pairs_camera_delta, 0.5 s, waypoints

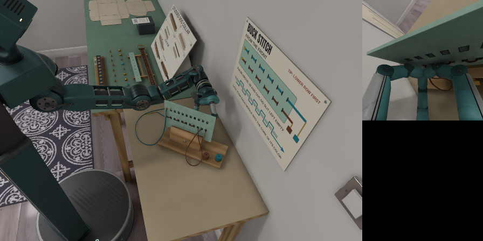R 107 28 992, 4 100 -6, -40 7 91, 0, tips 0 -7 136, 7 4 136, -6 4 136. Base. Camera 889, 4 -67 -74

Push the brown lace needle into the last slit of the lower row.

position x=-1 y=-1 z=-4 thumb thumb_x=+0 thumb_y=+4 thumb_z=-2 index index_x=-5 index_y=-3 index_z=-3 middle middle_x=+4 middle_y=-3 middle_z=-3 | base forward=+0 left=+0 turn_left=+0.0
